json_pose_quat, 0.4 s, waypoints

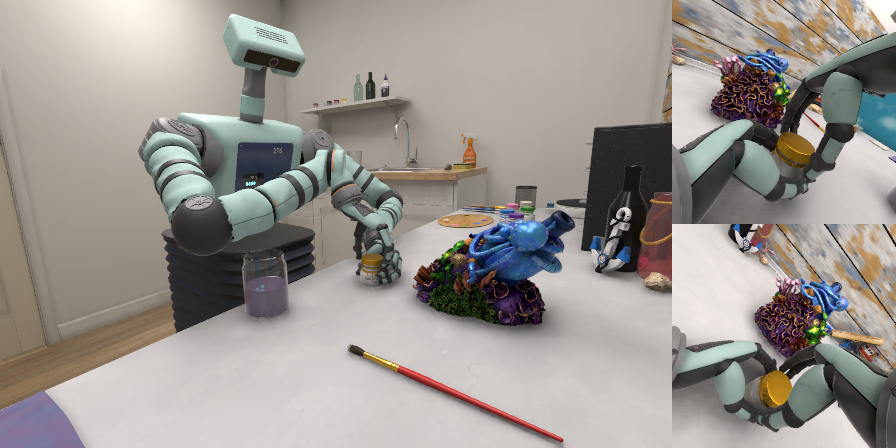R 502 -53 54, -1 0 -100, 99 -12 -1, 53, tips 13 6 104, 18 72 106, 4 72 105. L 504 -57 22, 0 -94 -35, -100 0 -1, 37, tips 13 -13 105, 17 -61 106, 4 -63 106. Camera 848 -603 254, -61 77 -20, 79 61 -4
{"right": {"position": [0.502, -0.053, 0.054], "rotation": [0.002, -0.747, -0.665, 0.005], "gripper": 0.053, "thumb": [0.013, 0.006, 0.104], "index": [0.018, 0.072, 0.106], "middle": [0.004, 0.072, 0.105]}, "left": {"position": [0.504, -0.057, 0.022], "rotation": [0.403, 0.579, -0.582, 0.405], "gripper": 0.037, "thumb": [0.013, -0.013, 0.105], "index": [0.017, -0.061, 0.106], "middle": [0.004, -0.063, 0.106]}}

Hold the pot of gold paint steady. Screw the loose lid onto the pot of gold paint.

{"right": {"position": [0.501, -0.056, 0.053], "rotation": [-0.002, -0.430, -0.903, 0.003], "gripper": 0.055, "thumb": [0.013, 0.005, 0.104], "index": [0.018, 0.072, 0.105], "middle": [0.004, 0.073, 0.105]}, "left": {"position": [0.504, -0.057, 0.019], "rotation": [0.402, 0.582, -0.581, 0.402], "gripper": 0.022, "thumb": [0.016, -0.049, 0.093], "index": [0.016, -0.037, 0.098], "middle": [0.004, -0.048, 0.101]}}
